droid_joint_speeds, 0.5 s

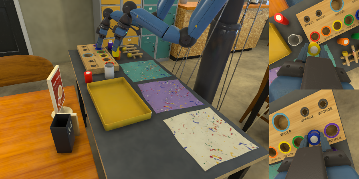R joints 18 16 83 6 -80 -16, 588 -360 66, 34 0 -94, -3 -100 -1, 40. L joints -35 16 98 -3 -95 7, 509 -68 149, 30 -15 -94, -45 -89 0, 40. Torso joints 717. Base. Camera 663 914 509, -23 -81 -54, -97 24 5

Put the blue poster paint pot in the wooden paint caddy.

[0.00, 0.00, 0.00, 0.00, 0.00, 0.00, 0.40, 0.00, 0.00, 0.00, 0.00, 0.00, 0.00, 0.63, 0.000, 0.000, 0.000, 0.000]
